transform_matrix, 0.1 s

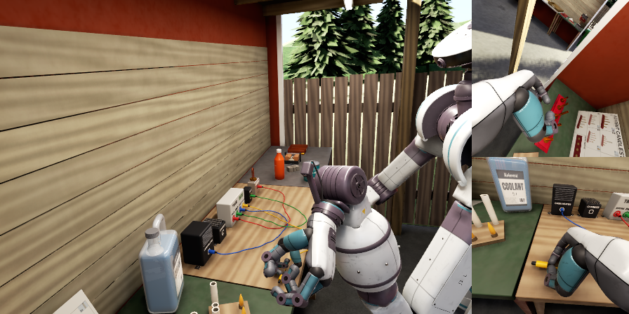R 574 20 816, 11 44 -89, 97 -23 0, 0, tips 24 44 133, 28 66 135, 9 54 87. L 486 545 1197, 78 31 -54, 54 -77 34, 10, tips 24 -37 133, 26 -80 135, 9 -54 92. Base. Camera 355 1034 1599, 33 -90 -28, -94 -32 -7
right matrix: 0.208 0.972 0.106 0.574 0.867 -0.234 0.440 0.020 0.453 0.000 -0.892 0.816; gripper: 0.000; thumb: 0.024 0.044 0.133; index: 0.028 0.066 0.135; middle: 0.009 0.054 0.087
left matrix: 0.311 0.537 0.784 0.486 0.560 -0.770 0.305 0.545 0.768 0.344 -0.540 1.197; gripper: 0.010; thumb: 0.024 -0.037 0.133; index: 0.026 -0.080 0.135; middle: 0.009 -0.054 0.092
base: 0.000 0.000 0.000

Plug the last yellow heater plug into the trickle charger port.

right matrix: 0.291 0.945 0.147 0.598 0.831 -0.326 0.451 0.015 0.474 -0.009 -0.880 0.844; gripper: 0.001; thumb: 0.024 0.047 0.132; index: 0.028 0.063 0.134; middle: 0.009 0.054 0.083
left matrix: 0.311 0.537 0.784 0.485 0.560 -0.770 0.305 0.545 0.768 0.344 -0.540 1.197; thumb: 0.024 -0.036 0.134
